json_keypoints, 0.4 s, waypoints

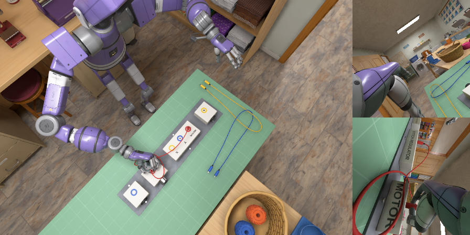R 645 -272 66, 87 -31 -38, 40 89 20, 1, tips 16 35 106, 19 57 107, 7 45 63, -10 43 56. L 537 330 228, 53 0 -85, -85 0 -53, 96, tips 15 12 123, 21 -106 124, 4 -106 125, -13 -107 122. Base. Camera 771 -224 1066, -23 21 -95, 70 72 -1
{"right": {"points": [540.6, -235.2, 111.6, 641.1, -281.7, 64.2, 649.5, -263.2, 68.3], "thumb": [15.5, 35.1, 105.6], "index": [18.5, 57.1, 107.2], "middle": [6.6, 44.6, 63.1], "ring": [-10.2, 43.1, 56.4]}, "left": {"points": [473.7, 329.9, 330.1, 488.2, 330.0, 197.6, 586.5, 330.5, 259.1], "thumb": [15.0, 12.0, 123.1], "index": [21.1, -105.6, 124.2], "middle": [4.0, -106.2, 125.3], "ring": [-12.6, -106.9, 121.5]}, "base": [0.0, 0.0, 0.000]}

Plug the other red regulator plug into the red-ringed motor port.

{"right": {"points": [540.7, -235.6, 98.3, 641.5, -281.2, 50.8, 649.5, -263.3, 54.9], "thumb": [21.3, 57.7, 91.8], "index": [23.3, 36.4, 92.7], "middle": [6.6, 44.4, 63.0], "ring": [-10.2, 43.2, 55.4]}, "left": {"points": [474.9, 329.7, 329.8, 489.5, 329.9, 197.3, 587.7, 330.3, 258.9]}, "base": [0.0, 0.1, 0.000]}
